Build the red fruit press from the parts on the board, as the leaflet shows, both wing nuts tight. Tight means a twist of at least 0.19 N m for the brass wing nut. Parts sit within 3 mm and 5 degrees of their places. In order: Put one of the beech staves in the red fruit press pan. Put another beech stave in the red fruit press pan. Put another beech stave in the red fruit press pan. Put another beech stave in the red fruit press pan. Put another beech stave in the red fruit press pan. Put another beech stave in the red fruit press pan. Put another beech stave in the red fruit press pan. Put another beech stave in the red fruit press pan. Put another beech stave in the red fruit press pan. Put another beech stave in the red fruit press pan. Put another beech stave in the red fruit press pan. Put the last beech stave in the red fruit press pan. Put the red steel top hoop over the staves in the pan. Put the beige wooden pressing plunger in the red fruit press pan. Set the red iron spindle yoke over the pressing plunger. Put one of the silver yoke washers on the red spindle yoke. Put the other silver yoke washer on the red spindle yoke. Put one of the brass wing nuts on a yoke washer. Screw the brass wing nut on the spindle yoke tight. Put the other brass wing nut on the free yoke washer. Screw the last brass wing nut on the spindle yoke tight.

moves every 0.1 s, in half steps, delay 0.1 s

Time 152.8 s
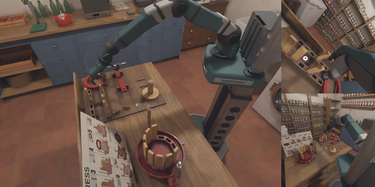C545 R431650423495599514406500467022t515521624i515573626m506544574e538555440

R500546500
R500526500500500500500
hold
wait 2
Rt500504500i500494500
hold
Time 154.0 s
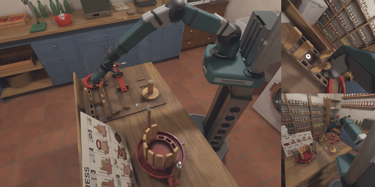C545 R431658423495599514406500467012t516527624i515564626m506544574e535561440

Rt500505500i501493500
Rt500505500i501493500
Rt500505500i501493500
Rt500501499i500496499
Rt500505498i500494497m500500499
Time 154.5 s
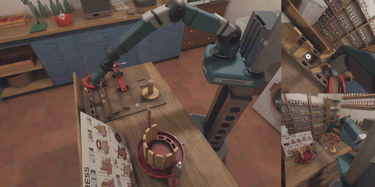C545 R431658423495599514406500467003t515532625i516556627m506544574e535560440

Rt501507498i501492497m500500497
Rt501508498i501494498
Rt501508498i501493498m500500497
Rm500500497
Rm500500497
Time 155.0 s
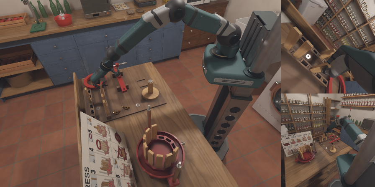C545 R431658423495599514406500467002t515532624i516555626m506544571e535561440

hold
Rm500500497
R498498499502500492500
R496494500503500477500
R493490501505500466500m500501497
R491484500504502463500
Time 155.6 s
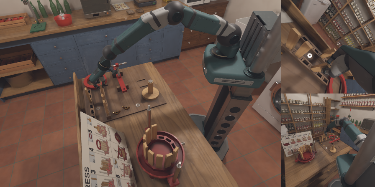C545 R431657423506599516406511467003t516532624i516555626m506544566e534563440

R496472500504502472500
R502458501501500485500
R508446498
R513442493501496498500
R532448479504486497500
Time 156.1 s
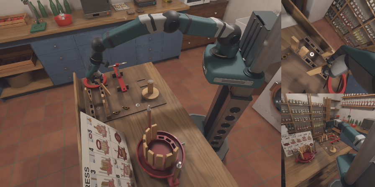C545 R431647423522596518409527468003t516532624i516555626m506545564e530573439

R558462459506474497500
R577472446509468496500
R585476443510466494500
R583476443510466494500
R580476443510464494500
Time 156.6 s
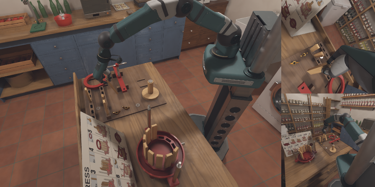C545 R449638411519594530421533448003t516532624i516555626m506545564e540553434

R580478443509464496500
R580478443507466495500
R579478445507466495500
R579480447507464495500
R579480447507464495500
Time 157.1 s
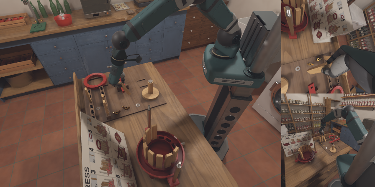C545 R470631397510590542444540428003t516532624i516555626m506545564e553539429

R576478448507464495500
R575480449507464495500
R575480449506464497500
R572482450506464497500
R568486450506464497500
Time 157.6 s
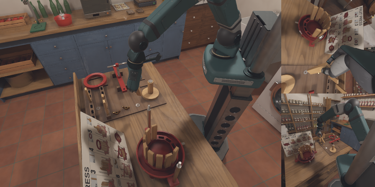C545 R490626384496587549472546416003t516532624i516555626m506545564e565531425

R563490450506464497500
R561496449506464497500
R557502449506466497500
R553506449506466497500
R550510450506464497500
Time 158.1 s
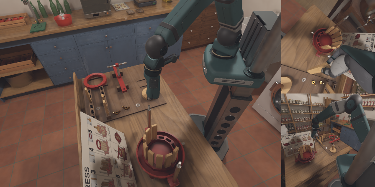C545 R505625371481584551502552415003t516532624i516555626m506545564e573528420

R548512449506464497500
R548514449506464497500
R548514449505464498500
R548514449505464498500
R548512449505464498500
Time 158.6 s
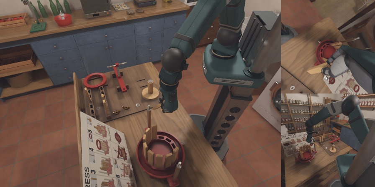C545 R517628357466582547532556424003t516532624i516555626m506545564e576530413

R547512450505464498500
R547514450505466498500
R547514450505466498500t499507498
R548514449505464498500
R549512451505464498500
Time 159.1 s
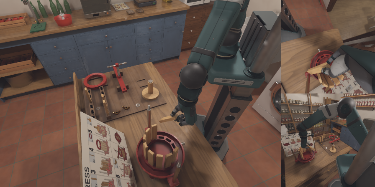C545 R530632343454580537556559442003t515532624i516555626m506545564e579533405

R549512451505464498500
R548514449505464498500
R548514449506464497500
R548514449506464497500
R548514449504464497500
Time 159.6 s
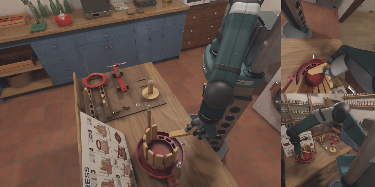C545 R543635329445580524573560467003t514532624i516555626m506545564e584538396

R541526454504468497500t501507499
R527544462504472497500
R511554476504482497500
R496554495
R490538506
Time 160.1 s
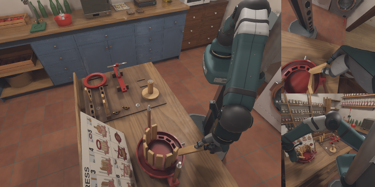C545 R550646318442580514580559488003t514532625i516555626m506545564e586548386

R493516505497502501500
Rt502507498
hold
hold
hold
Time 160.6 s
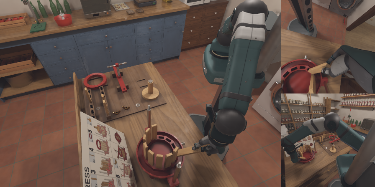C545 R549649319442580514579560487003t515532625i516555626m506545564e585550385

hold
hold
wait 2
R502506501500508500500
R501512503500516500500
R499512502500512500500
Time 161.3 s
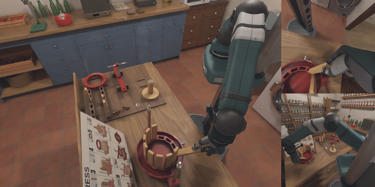C545 R549650319442580516579560484003t515532625i516555626m506545564e585550385

R499510502
hold
R500502500
R500500496
R499500493
